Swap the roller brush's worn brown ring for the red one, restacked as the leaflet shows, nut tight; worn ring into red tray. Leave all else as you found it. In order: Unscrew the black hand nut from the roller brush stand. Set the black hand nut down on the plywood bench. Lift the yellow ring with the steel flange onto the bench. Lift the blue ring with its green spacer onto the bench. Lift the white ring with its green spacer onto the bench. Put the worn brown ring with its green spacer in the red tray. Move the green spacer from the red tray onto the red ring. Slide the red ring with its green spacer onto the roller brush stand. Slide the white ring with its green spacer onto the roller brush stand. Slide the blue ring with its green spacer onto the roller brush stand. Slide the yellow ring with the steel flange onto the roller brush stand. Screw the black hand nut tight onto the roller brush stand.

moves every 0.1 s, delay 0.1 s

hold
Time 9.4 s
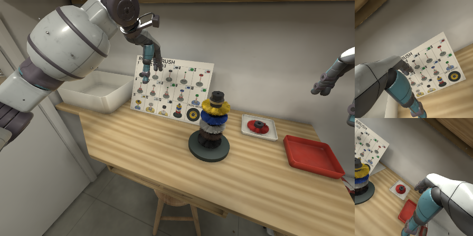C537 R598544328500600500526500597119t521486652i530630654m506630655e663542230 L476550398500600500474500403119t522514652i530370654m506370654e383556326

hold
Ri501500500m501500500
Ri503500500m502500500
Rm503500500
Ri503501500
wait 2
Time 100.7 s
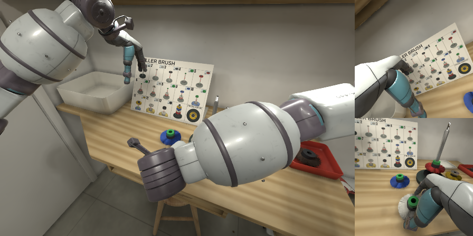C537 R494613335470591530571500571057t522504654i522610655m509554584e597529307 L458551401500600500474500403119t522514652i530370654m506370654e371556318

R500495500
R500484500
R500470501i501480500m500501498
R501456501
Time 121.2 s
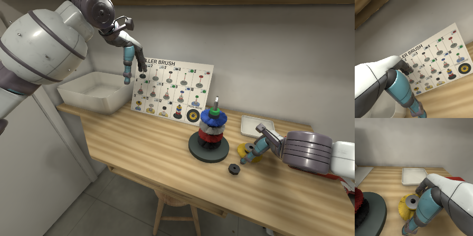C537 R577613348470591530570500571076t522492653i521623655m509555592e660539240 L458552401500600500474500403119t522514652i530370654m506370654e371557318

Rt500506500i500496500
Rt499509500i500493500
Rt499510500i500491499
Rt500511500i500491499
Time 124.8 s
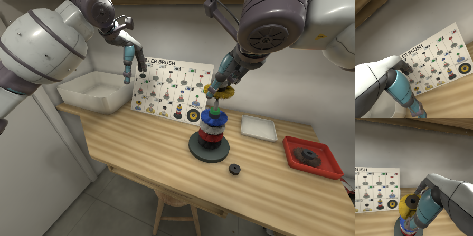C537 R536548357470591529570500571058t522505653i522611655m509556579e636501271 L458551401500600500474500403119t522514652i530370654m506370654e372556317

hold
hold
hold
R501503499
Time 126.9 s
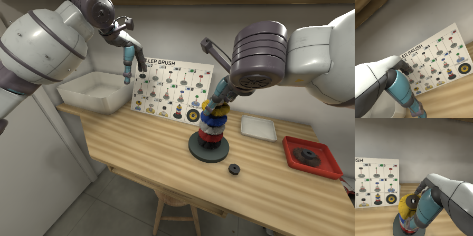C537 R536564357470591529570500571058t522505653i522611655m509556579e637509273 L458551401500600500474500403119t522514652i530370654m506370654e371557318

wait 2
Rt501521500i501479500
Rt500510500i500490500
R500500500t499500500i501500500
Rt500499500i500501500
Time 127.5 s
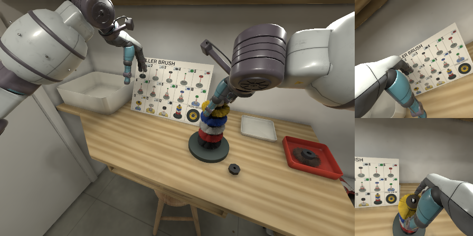C537 R536565357470591529570500571059t522504653i522612655m509556579e637509273 L458551401500600500474500403119t522514652i530370654m506370654e371557318

hold
Rt500499500i500500501
R500498500t500499500i500501500
R500490500t500494500i500505500m500500501
R500479500t500492500i500509500m500499506
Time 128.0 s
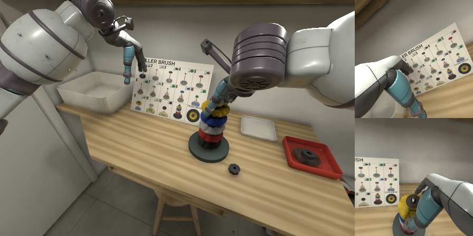C537 R536564357470591529570500571062t522502653i522614655m509556579e637509273 L458551401500600500474500403119t522514652i530370654m506370654e371557318

R500467500t500492500i500508500m500500507
R501462498t499495500m500500507e497479493
R506468490499500499500m500500507
R512480480498500498500m500499506
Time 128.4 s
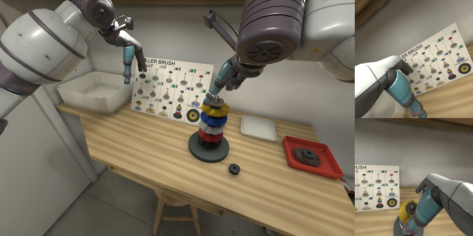C537 R536550356470591529570500571075t522493653i522622655m509556587e637503271 L458551401500600500474500403119t522514652i530370654m506370654e371556318

R520493468498500497500m500499505
R525506460496500495500
R525521460494501493500
R520533466493501491500e510504488
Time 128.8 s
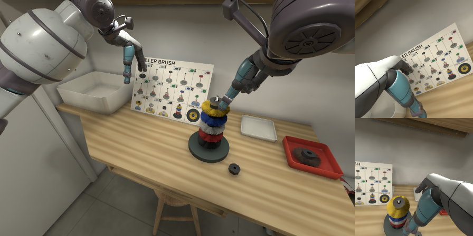C537 R545549342475593526570499571075t521492653i522621655m509554593e642501262 L458551401500600500474500403119t522514652i530370654m506370654e371556318

R515544475492500489500e502506500
R510550482491500488500e495508512
R507555487490501489500e491511520
R505555491491501490500e488514524
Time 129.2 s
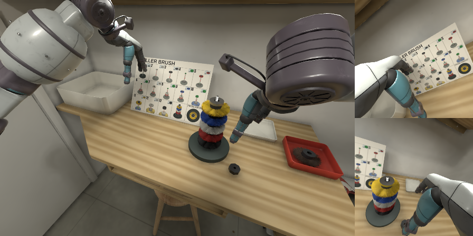C537 R552568331490598515570496571075t521492653i522621655m509554593e645504260 L458551401500600500474500403119t522514652i530370654m506370654e371557318

R503556494493500491500e487517525
R502555497495500492500e487520525
R501551498496500495500e490521520
R500544499497500497500
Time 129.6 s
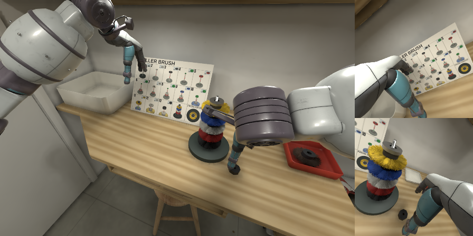C537 R553592328502600506570495571075t521492653i522621655m509554593e640511270 L458551401500600500474500403119t522514652i530370654m506370654e371556318

R500531500
R500517500500500499500
R500507499
hold
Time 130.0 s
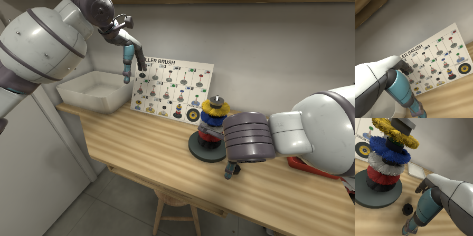C537 R553603328504600503570495571075t521492653i522621655m509554593e637517275 L458550400500600500474500403119t522514652i530370654m506370654e371556318

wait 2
Ri500503499m500500501
Rt500499500i503504499m499501514
Rt500496499i507507499m498512538
Rt500495499i510509498m499547555
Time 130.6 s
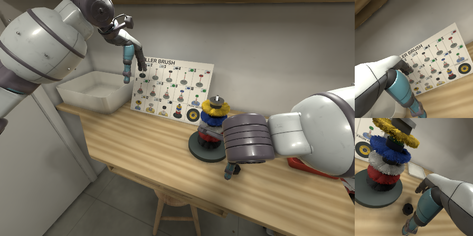C537 R553603328504600504570495571075t521492653i522621656m509554597e637517275 L458551400500600500474500403119t522514652i530370654m506370654e371556318

Rt500495499i508508498m501571545
Rm502553522
Ri502504499m502530502
Rm501513499
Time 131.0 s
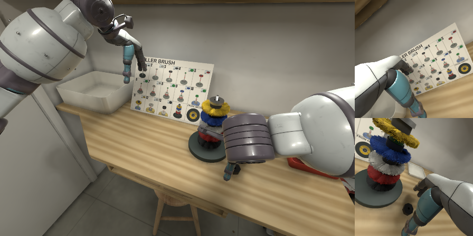C537 R553603328504600504570495571115t521487652i532627655m508617655e637517275 L458551400500600500474500403119t522514652i530370654m506370654e371556318

hold
hold
hold
hold
R500499500t500506501i500495501m500498500
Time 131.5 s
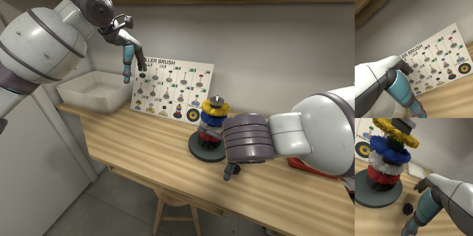C537 R553603328504600504570495571119t521487652i533630654m509630654e637517275 L458551400500600500474500403119t522514652i530370654m506370654e371556318

Rt500510501i500492501m500494500
Rt500512501i500490501m500491500
Rt500511500i500490500m500490500
Rt500511500i501490500m500489500
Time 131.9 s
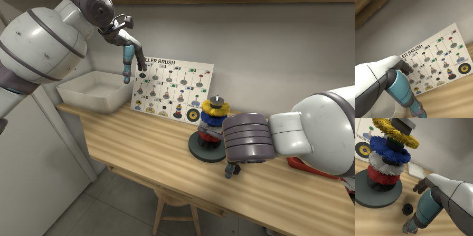C537 R553602328504600504570495571103t522498653i533620655m509623654e637517275 L458550400500600500474500403119t522514652i530370654m506370654e371556318

R500501500t500511500i501490500m500489500
R499508501t500511500i500490500m500489500
R497515501t500511500i500489500m500489500
R498519501t500511500i500489500m500489500
